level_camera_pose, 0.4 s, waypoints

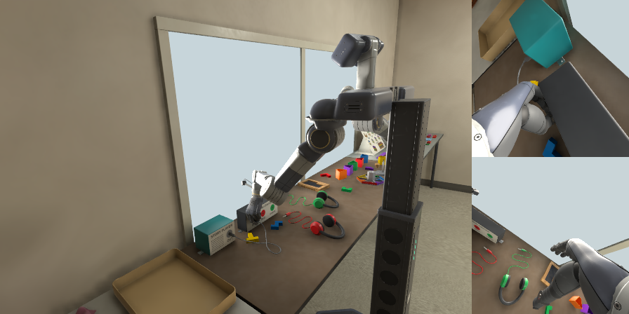R 488 259 1441, 0 100 0, -73 0 69, 96, tips 15 -12 123, 21 106 124, 4 106 125, -13 107 122, -28 104 102. L 63 671 1222, 25 94 24, 62 -34 71, 5, tips 9 -37 123, 24 -58 126, 5 -56 126, -10 -42 56, -22 -42 51. Base. Camera 1489, -2 25 97, 100 7 0
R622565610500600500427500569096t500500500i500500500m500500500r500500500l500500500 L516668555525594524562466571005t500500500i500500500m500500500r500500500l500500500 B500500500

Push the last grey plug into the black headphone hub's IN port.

R622565611500600500427500569096 L515667556523594526563466570000t513456473i494526487m500524485r500501501
